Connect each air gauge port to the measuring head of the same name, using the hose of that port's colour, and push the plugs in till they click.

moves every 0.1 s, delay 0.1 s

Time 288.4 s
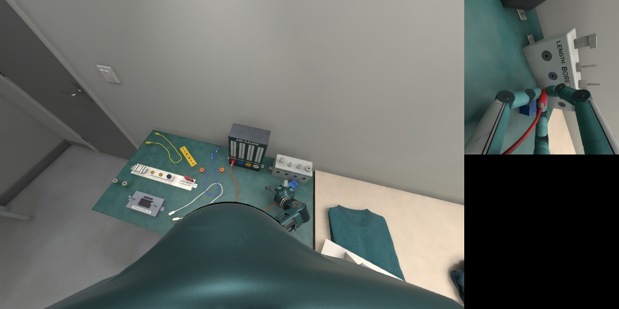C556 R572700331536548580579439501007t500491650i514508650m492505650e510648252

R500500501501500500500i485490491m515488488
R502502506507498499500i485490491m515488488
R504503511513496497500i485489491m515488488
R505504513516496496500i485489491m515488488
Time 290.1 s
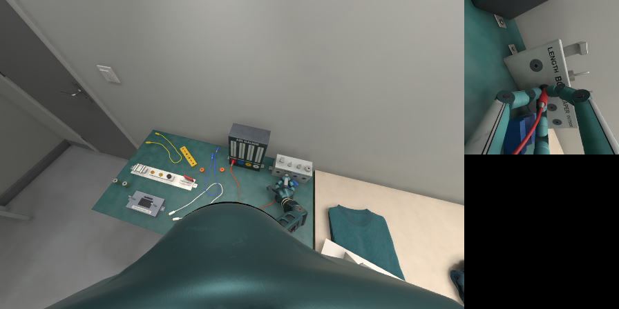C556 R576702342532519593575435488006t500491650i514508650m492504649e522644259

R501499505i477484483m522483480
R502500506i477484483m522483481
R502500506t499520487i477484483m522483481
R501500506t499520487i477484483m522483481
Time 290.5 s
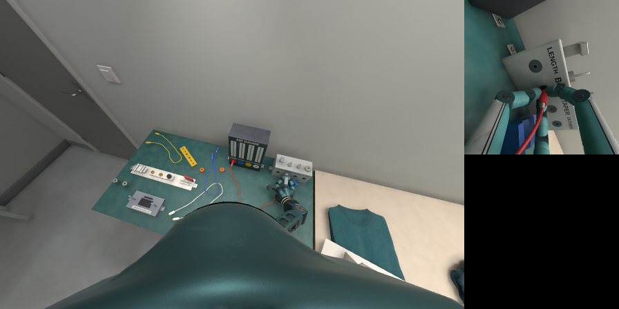C556 R576702343532519593575435488006t500491649i514508650m493504649e523644259

Rt500515491i482488489m517487487
R501499504t500505497i494496497m506495496
R501499503t500499500i501500500m500500501
R501500502t500499500m499500500
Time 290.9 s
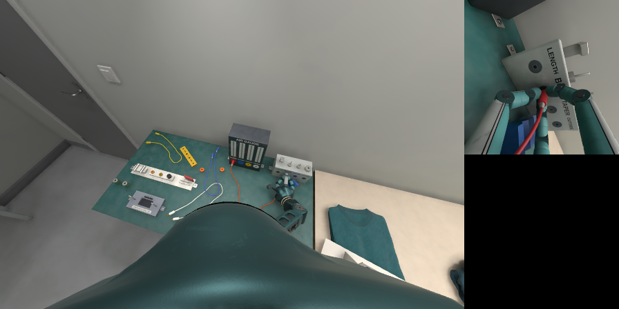C556 R576702343532519593575435488007t500490650i514508650m492505649e523644260

R500500500499500500500t500499500i502501501m499501500
R499499498494501501500t500498500i502501501m499501499
R497498495489502503500t500499499
R496498492487503504500i502501500
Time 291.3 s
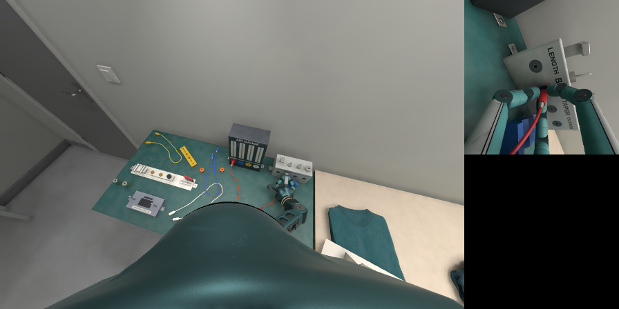C556 R576702342532524591575435491012t500488650i516509650m490506650e521644258

R496499490486504504500i501500500
R497499490486504504500
R497499491486504504500i499499500
R497499493486504504500
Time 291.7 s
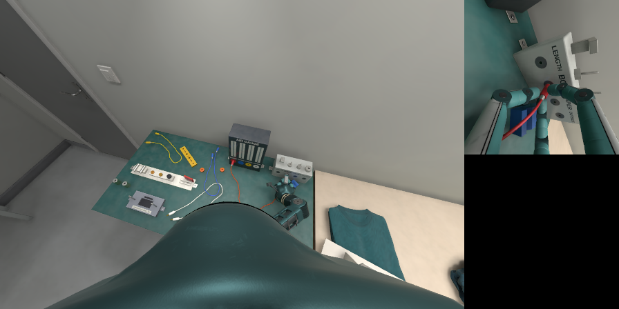C556 R575701338535545582579439500013t500487649i517510650m489506649e516646256

R498499495487503503500
R499499497492502502500
Ri498499499
hold
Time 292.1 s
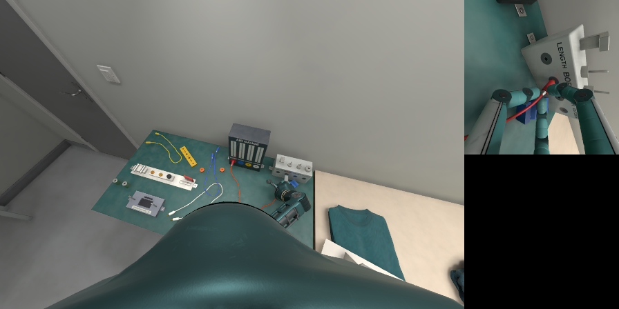C556 R574701336536558573582443505013t500488649i517510651m489506649e515646257

hold
R501500500t500498503i503502502m499501503
R501499500
Rt500500503
Rt500503501m503498501
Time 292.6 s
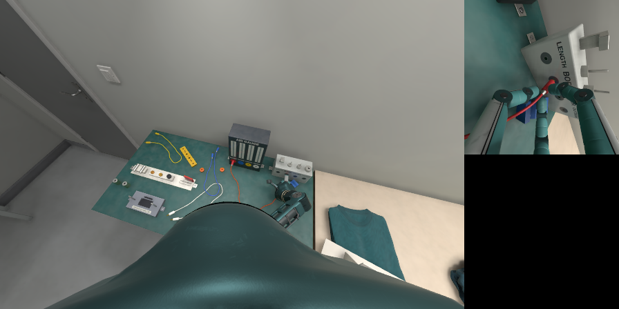C556 R574701336536558573582443505017t500486652i519511652m488507652e515646257

Rt500504500m504498500
Rt500505500m504497500
Rt500505500m505497500
Rt500505500
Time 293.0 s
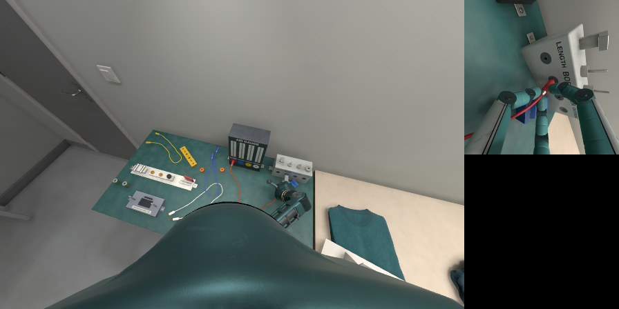C556 R574701336536558573582443505011t500490653i520511652m492505653e515646257

Rt500501500m505497500
Rt500504498i495497498m506497497
R501500502t500511494i486492494m513492491
R501500504t500516491i479488489m519489485
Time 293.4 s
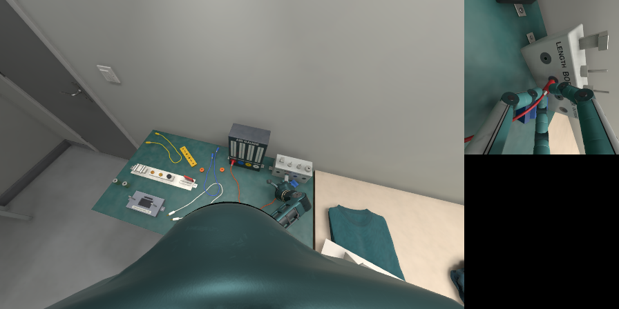C556 R574701336536558573582443505006t500493652i519511652m496503653e515646257

R502500506t500517489i477487487m521488483
R502501507t500519488i475486485m523487481
R503502509t500521486i473484483m525485478
R504502510t500522486i472484482m526485477
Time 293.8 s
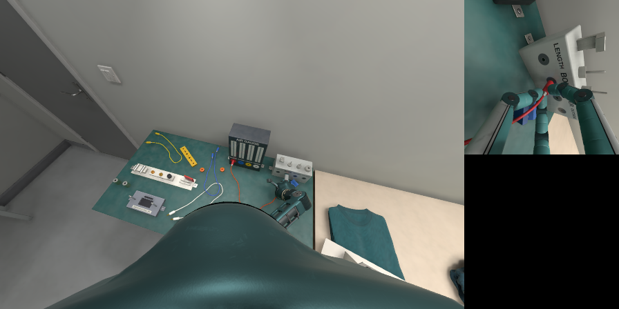C556 R575701338536557574582442505004t500494652i518510651m496502651e516646258

R504503512
R505503513
R505503513
hold
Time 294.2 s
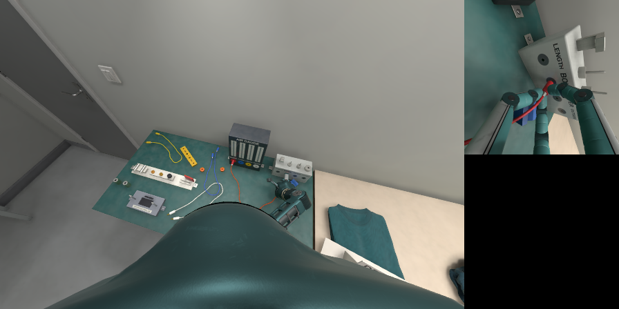C556 R575701339536557574582443505004t500494652i518510651m496502651e517646260

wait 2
R506503515
R506503517
R506503517
hold
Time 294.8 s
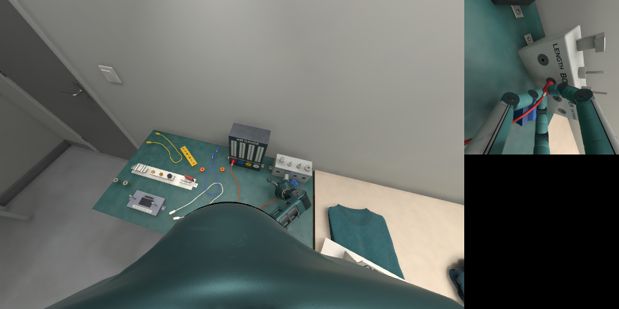C556 R575701339536557574582443505004t500494652i518510651m496502651e517646261

hold
R506504516
R505505514
hold
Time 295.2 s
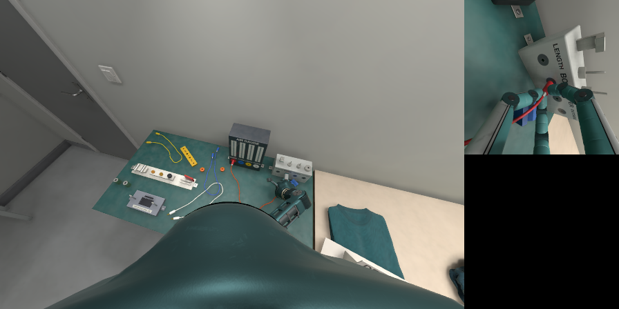C556 R575701339536557574582443505004t500494652i518510651m496502651e517646261

hold
R505504516
R506505518
R507505520
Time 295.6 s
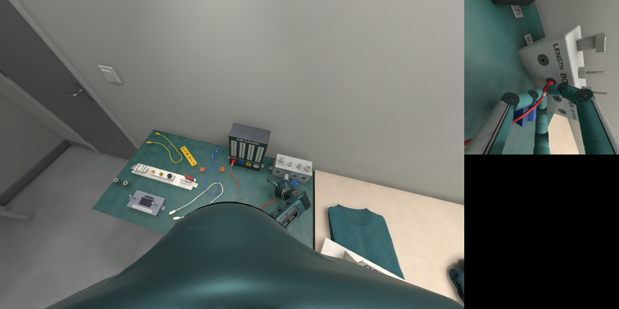C556 R575701339536557574582442505004t500494652i518510651m496502651e517646261

R507505521
R507505521
hold
hold
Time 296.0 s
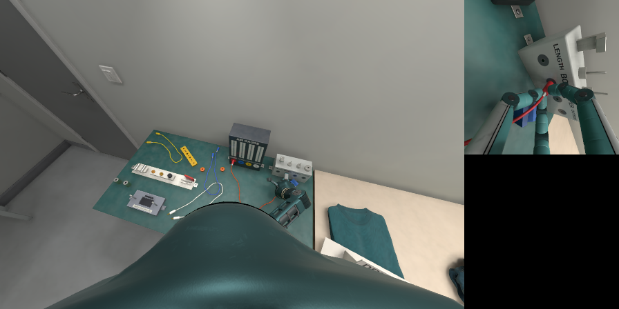C556 R575701340536557574582443504004t500494652i518510650m496502651e518646262

R506505517
R504505512
R503504511
hold
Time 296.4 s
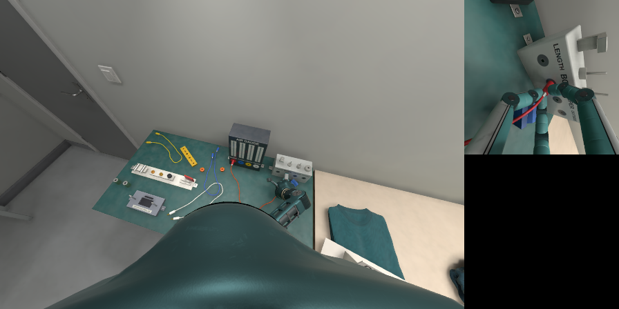C556 R575701339536556575581442504004t500495652i518511650m496502651e517646260

R503504513
R504505515
R505505517
R505505518
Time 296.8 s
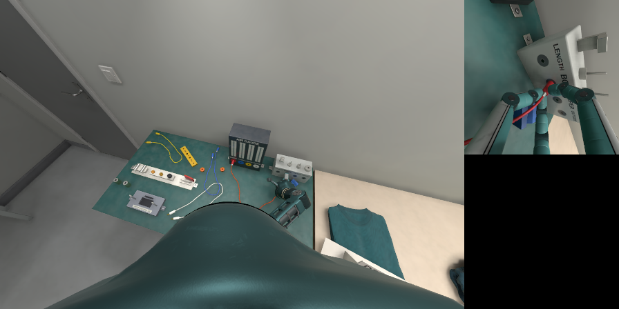C556 R575701340536556575581442504004t500495652i518511650m496502651e517646261

R505505518
hold
hold
R504505513t500519487i475485486m523487481
R503505509t500505494i485491494m508495492
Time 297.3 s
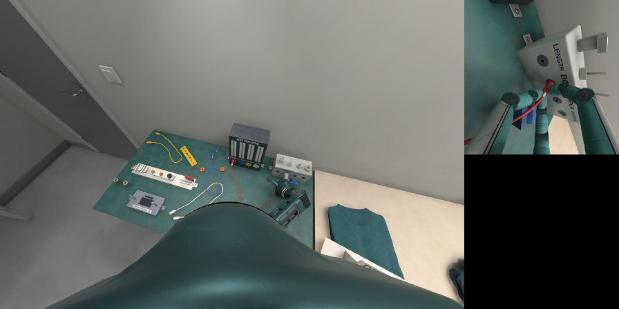C556 R575701341536556575581442504004t500495652i518511650m496502651e518646262

R501505505t500488500i497498501m490506500
R500504501t500482502i502501503m484509502
R500503499t500482502m483510502
R499500497t500491501i502501502m489506502
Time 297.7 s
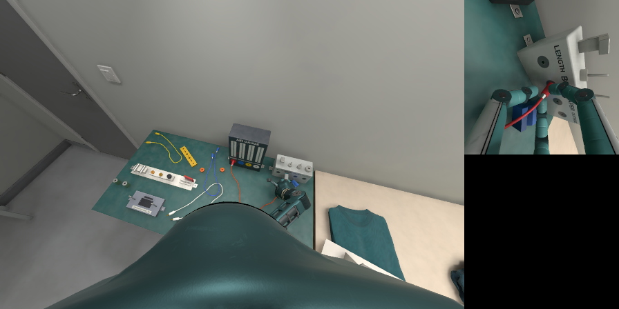C556 R575702338536556574581442505023t500481652i520512652m486508652e516646258

R498491493t500498500m496502501
R498481489t500501500
R497473486m501499500
R495471487i499500499
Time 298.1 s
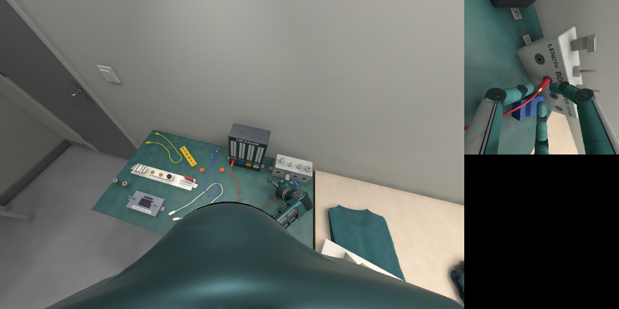C556 R574696335536558573582443505032t500476653i521512653m479512653e514647256

R496482492
R499494498
hold
hold
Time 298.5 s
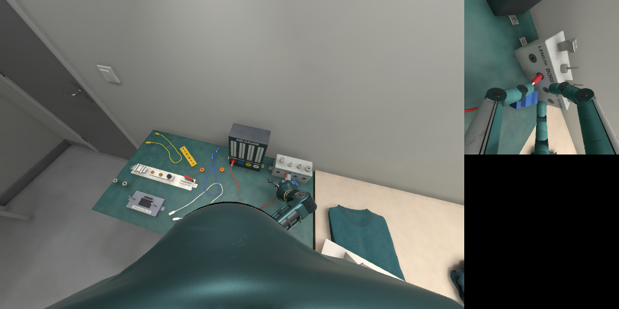C556 R573690332536558573582443505031t500476653i520512652m479512653e512647254

hold
hold
R499497500
R500491500e500491500
R500483500e500482500
